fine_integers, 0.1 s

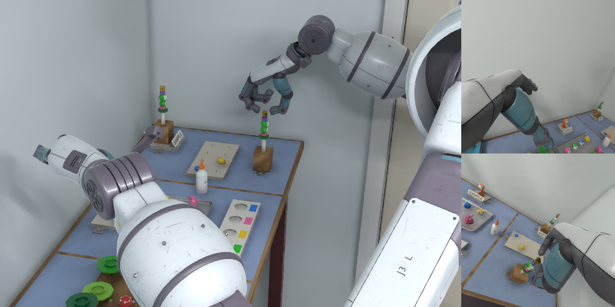R 604 -477 958, 1 -1 -100, 99 10 1, 11, tips 24 36 133, 26 81 135, 9 54 92. L 635 252 1129, 27 -72 -63, -95 -10 -29, 119, tips 21 13 152, 30 -130 154, 6 -130 154. Base. Camera -76 1231 1762, 37 -81 -45, -91 -42 2
60383,-47719,95811,20945,23241,17,1077,2406,3616,13290,2609,8066,13524,875,5401,9221,63472,25180,112861,17871,-18433,11129,11900,2137,1350,15194,2993,-12958,15360,578,-13009,15448,0,0,0

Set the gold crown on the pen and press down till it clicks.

60442,-47800,96811,19806,24219,27,1085,2416,3609,13266,2606,8065,13529,876,5420,9192,63446,25158,112864,17874,-18444,11129,11900,2134,1348,15194,2993,-12955,15362,578,-13005,15449,2,2,0
